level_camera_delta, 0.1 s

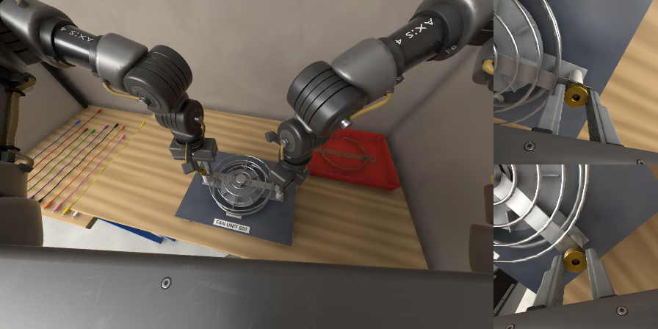R 105 429 223, 0 100 -1, 70 0 71, 25. L -138 431 283, 0 100 1, -100 0 8, 27. Base. Head 3 55. Camera 583, 0 82 57, 100 0 0

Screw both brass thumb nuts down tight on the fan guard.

R499500500501566500496 L499500498500566500494 B500500500
